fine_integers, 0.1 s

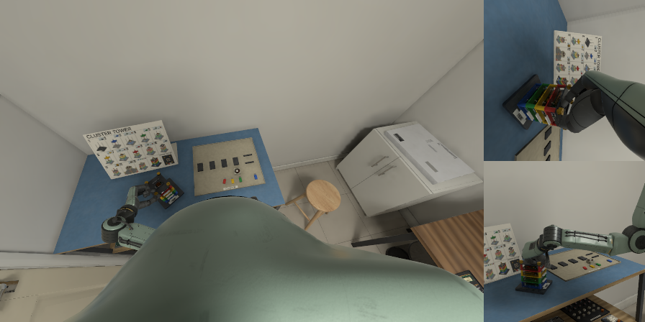R 474 363 156, 44 -57 -70, 80 61 1, 11, tips 19 35 149, 21 78 151, 8 52 89, -13 48 80. Base. Camera 97 -14 941, 52 -11 -85, -20 -98 0
47385,36320,15605,10624,21340,-4403,1148,1897,3466,14896,2088,7818,15066,821,5230,8909,-1348,4809,7964,0,0,0

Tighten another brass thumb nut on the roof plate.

47248,36287,15535,9363,21813,-4009,1128,1919,3477,14899,1989,7738,15051,818,5219,8878,-1346,4809,7976,9,0,1
